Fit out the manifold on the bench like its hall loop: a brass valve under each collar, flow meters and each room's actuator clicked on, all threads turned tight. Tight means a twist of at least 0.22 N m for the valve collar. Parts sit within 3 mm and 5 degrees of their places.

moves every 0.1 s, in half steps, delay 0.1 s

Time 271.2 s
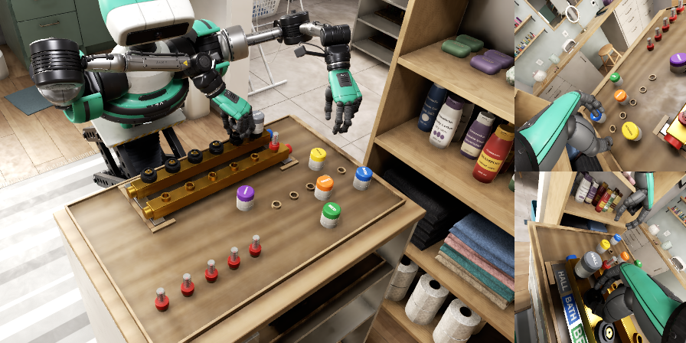C541 R498692505500600500598500480022t515528624i524565625m506565625r490541565l478539559e405625463 L562675497500600500470500595048t515484624i524422625m506422625r490460566l479461559e542657599

R500520500
Rm501502501
Rt500502500
R500518500
hold
Rt500503500i499500500m500503502
R500516500
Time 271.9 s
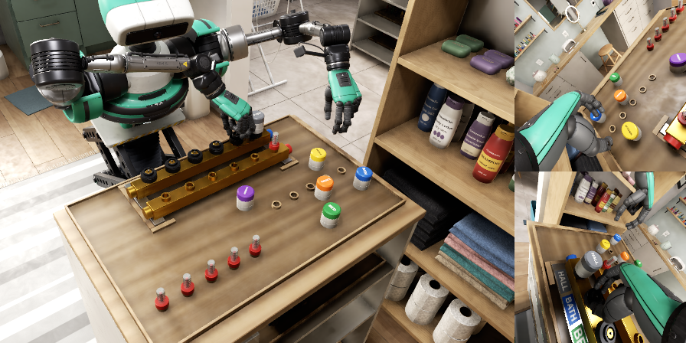C541 R498693505501600500598499480022t515527624i524565625m506564624r490541565l478539559e405626463 L562675498500600500470500595048t515484624i524422625m506422625r490460566l479461559e542657599

R502510498
R503508497i500500501m501503503
R504508499
R504508501t500504500m501504503
R501508504m500505503
Rm500506503
R499510504t500505499i500500499m500506502
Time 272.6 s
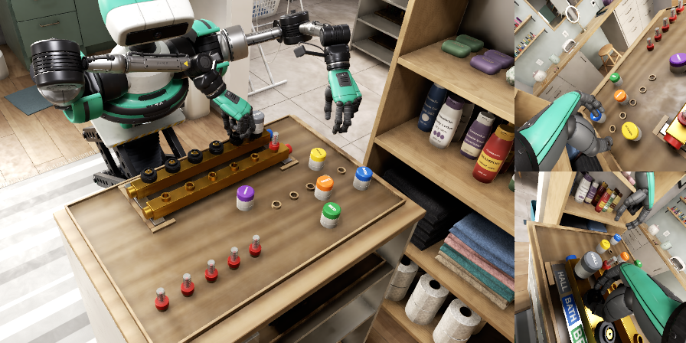C541 R499692505500600500598500479023t515527625i523565626m506563625r490541565l478539559e405626463 L562675497500600500470500595048t515484624i524422625m506422625r490460566l479461559e542657599

Rm501506502
Rt501505499m501506502
R502502500500500500500m501506502
hold
R502504500
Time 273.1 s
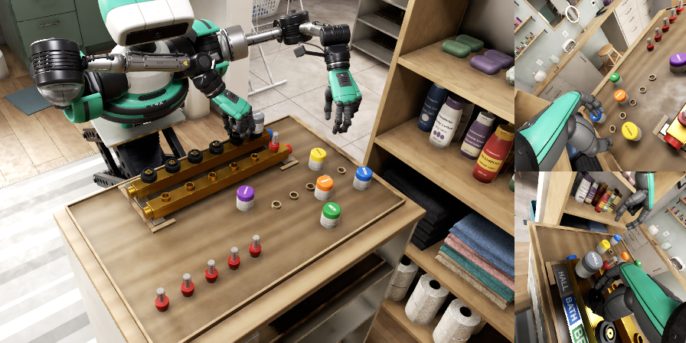C541 R498692506500600499598499479022t514528625i523565625m506566626r490541565l478539559e405625463 L562675497500600500470500595048t515484624i524422625m506422625r490460566l479461559e542657599

Rm500503501
Rt502505499
hold
Rt502498498i500506500m500508500
Rt502491499i500512501m500515500
Rt501486499i500513500m500517499
Rt500488500m500506499
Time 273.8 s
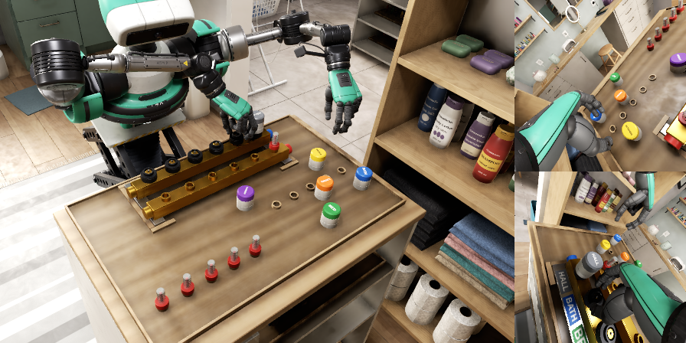C541 R499693506500600499598499480038t516523624i524574626m507578626r490541565l478539559e405625463 L562675497500600500470500595048t515484624i524422625m506422625r490460566l479461559e542657599

Rt499494500m500499499
Rt499503501i500499500m500499500
R498510500500496500500t499510501i500492500m500495500
R496520499502492500500t500512500i500488500m500490500
R496520499502492502500t500510500i500489500m500488500
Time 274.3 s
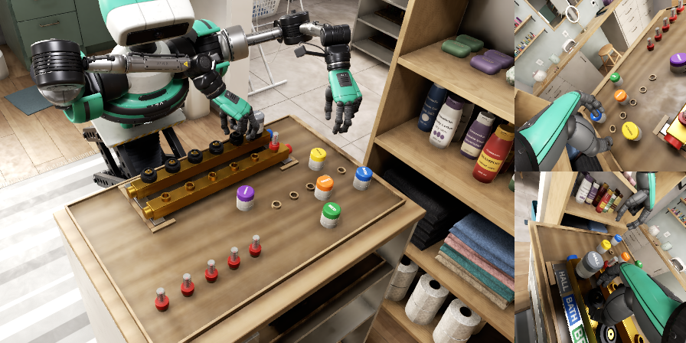C541 R499693506500600499598500481041t515521625i524574625m507579625r490541565l478539559e405626462 L562675498500600500470500595048t515484624i524422625m506422625r490460566l479461559e542657599

Rt500499500i500495500m500488500
R500508502500496500500t500504499i499498499m500501499
R498508502t501512497i499495498m499500498r500500498l501500498
R496506501500498500500t502519495i499493498m499498498r500500497
R498506500500498500500m500496499l501501497
